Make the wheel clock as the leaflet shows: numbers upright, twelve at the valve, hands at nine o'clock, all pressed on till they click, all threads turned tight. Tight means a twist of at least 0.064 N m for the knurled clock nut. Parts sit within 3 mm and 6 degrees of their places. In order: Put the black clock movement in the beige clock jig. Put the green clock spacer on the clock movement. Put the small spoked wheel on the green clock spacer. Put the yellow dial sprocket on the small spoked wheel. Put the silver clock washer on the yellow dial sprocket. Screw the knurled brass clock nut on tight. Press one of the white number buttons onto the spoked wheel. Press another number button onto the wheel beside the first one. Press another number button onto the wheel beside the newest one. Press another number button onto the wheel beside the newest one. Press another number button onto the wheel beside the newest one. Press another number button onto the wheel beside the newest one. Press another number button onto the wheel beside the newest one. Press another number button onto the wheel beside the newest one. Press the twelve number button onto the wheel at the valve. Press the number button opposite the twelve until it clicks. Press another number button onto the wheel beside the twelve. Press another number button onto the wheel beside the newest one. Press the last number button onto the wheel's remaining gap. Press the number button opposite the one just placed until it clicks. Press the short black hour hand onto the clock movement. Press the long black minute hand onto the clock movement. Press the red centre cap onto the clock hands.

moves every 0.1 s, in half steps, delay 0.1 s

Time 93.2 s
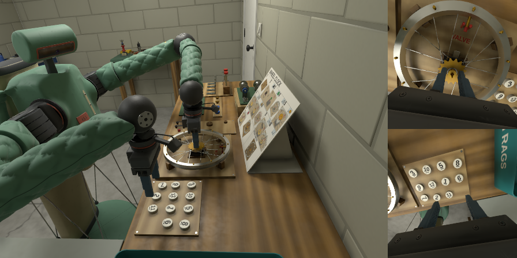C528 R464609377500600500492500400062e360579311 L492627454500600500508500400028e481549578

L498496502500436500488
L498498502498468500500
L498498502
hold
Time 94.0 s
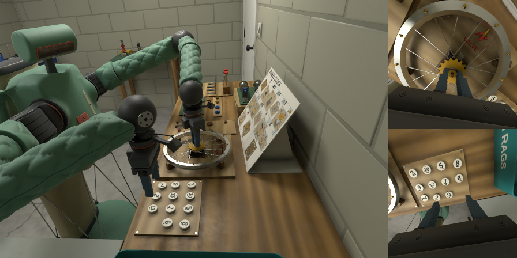C528 R464609377500600500492500400062e360579311 L492626454500600500532500405020e480546578

L498498502500602500500
L498498502500606500500e511538494
L498498500500606500500
L498498500500606500500e511536494
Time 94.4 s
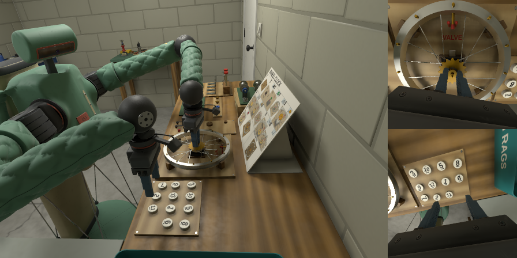C528 R464609377500600500492500400062e360579311 L492626454500600500462500407020e482551579

L498498500500610500500
L498498502500608500500e509534494
L496498503500610500500
L496498503500606500500e508534490
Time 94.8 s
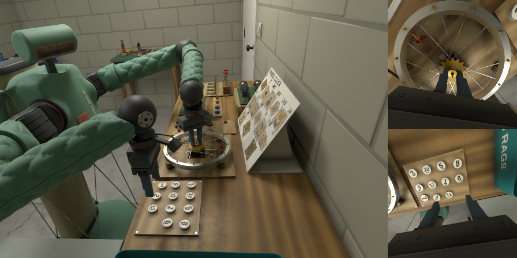C528 R464609377500600500492500400062e360579311 L492626454500600500408500461020e483557580

L498498502500608500500
L498498502500606500500e507528493
L498498502500602500500
L498498502500582500500
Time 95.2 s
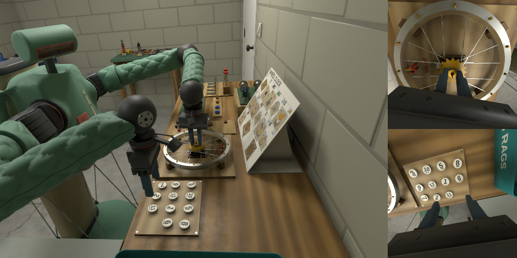C528 R464609377500600500492500400062e360579311 L492626454500600500407500536020e485563580

L498498502500564500500e505518491
L498498502500548500500
L498498502500540500500
L498498502500536500500
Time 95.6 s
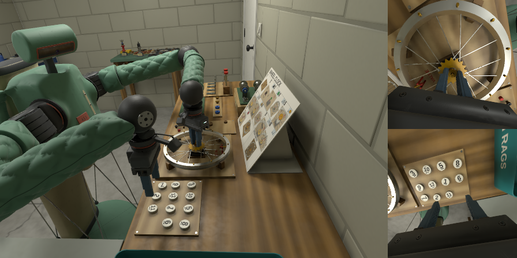C528 R464609377500600500492500400062e360579311 L492626454500600500431500572020e485565580

L498498502500536500500
L498498502500536500500
L498498502500536500500e502508489
L498498502500534500500
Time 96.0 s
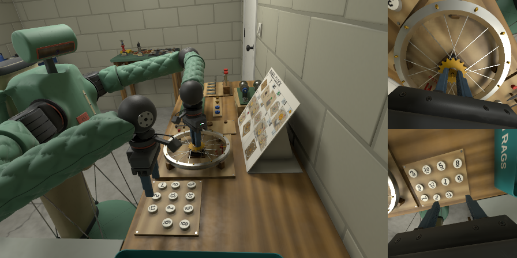C528 R464609377500600500492500400062e360579311 L492626454500600500452500588020e485567580

L498498502500534500500
L498498502500536500500
L498498502500536500500
L498498502500536500500
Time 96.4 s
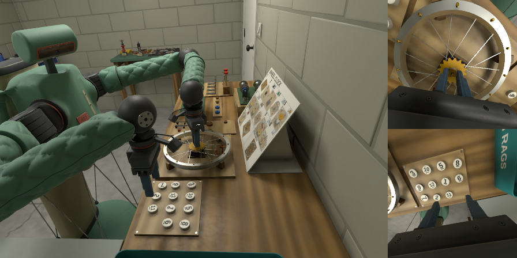C528 R464609377500600500492500400062e360579311 L492626454500600500476500597020e486568580

L498498502500536500500
L498498502500534500500e502506489
L498496502500536500500
L498496502500536500500
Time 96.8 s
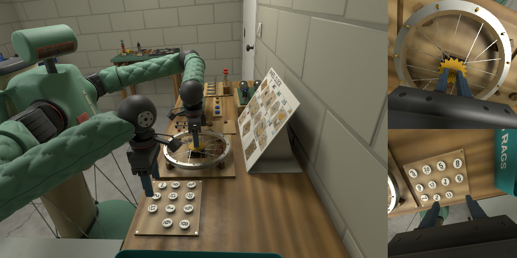C528 R464609377500600500492500400062e360579311 L492626454500600500502500600020e486569580

L498496502500536500500
L498496502500534500500
L498496502500536500500
L498496500500536500500
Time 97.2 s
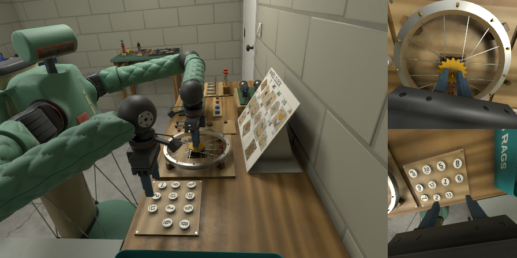C528 R464609377500600500492500400062e360579311 L492627454499600500527500596020e486571580

L498496500500536500500e502506489
L498496502500536500500
L496498503500536498500
L496496503500536498500
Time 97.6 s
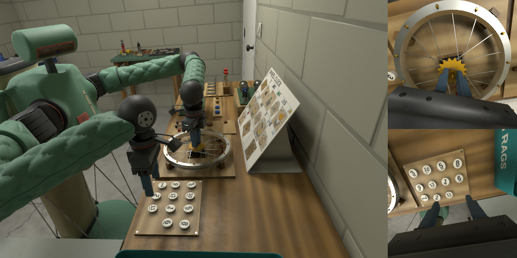C528 R464609377500600500492500400062e360579311 L492627454500600500552500586020e486571580

L498496502500534500500
L498496502500534500500
L498496502500530500500e502506487
L498496502500518500500
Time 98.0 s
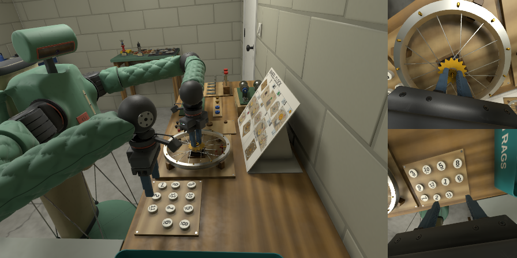C528 R464609377500600500492500400062e360579311 L492627454500600500571500570020e486573580

hold
hold
L498496500500500500510
L498496500500500500508
hold
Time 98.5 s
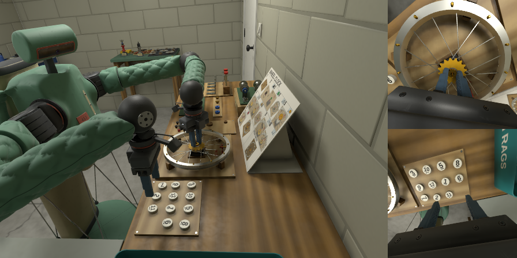C528 R464609377500600500492500400062e360579311 L492627454500600500575500567020e486573580

hold
L498498502500498500500
L498498502500480500500
L498498502500458500500
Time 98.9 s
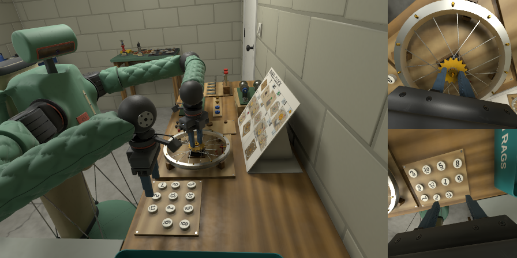C528 R464609377500600500492500400062e360579311 L492626454500600500573500568028e486573580

L498496502500430498500e501496492
L496496503500408498500
L496496503500396500500e499488494
L498498502498394500500
